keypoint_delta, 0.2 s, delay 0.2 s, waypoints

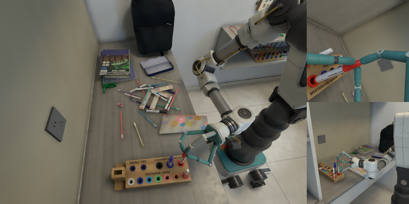R 73 539 182, -87 3 -49, -42 -57 71, 13, tips 0 -13 167, 11 6 167, -12 6 167. Base. Camera 697, -2 79 61, 100 3 0

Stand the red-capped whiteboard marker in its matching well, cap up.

R497501499498497502501502496t500502499i500499500m502498499 B500500500
